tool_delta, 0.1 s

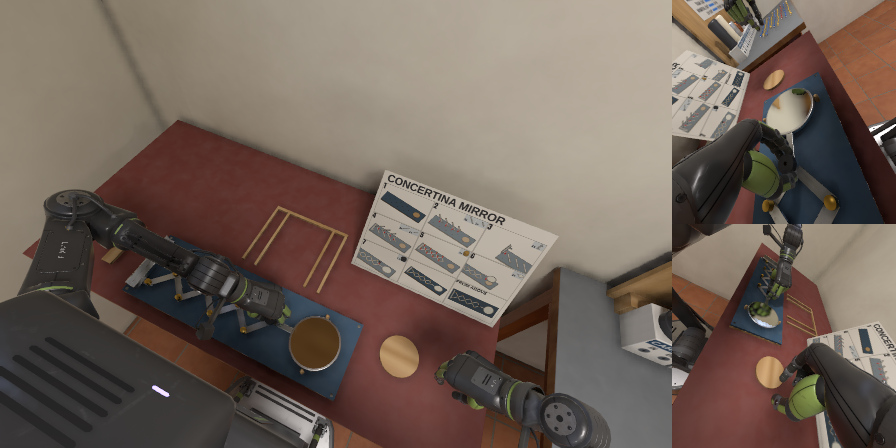R 263 678 64, 0 100 0, -72 0 69, 10, tips 15 29 125, 15 64 125, 7 43 74, -10 40 66, -21 39 59. L -117 786 225, 0 100 0, -99 0 11, 22, tips 15 -27 124, 24 -63 125, 6 -64 125, -10 -43 56, -22 -41 51. Base. Camera 838, 5 84 54, 100 -6 0

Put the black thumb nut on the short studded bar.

R500500500500500500501t500500500i500500500m500501499r500500500l501499499 L499500501500500513485t501488497i499505499m500506498r500501500l501501501 B500500500
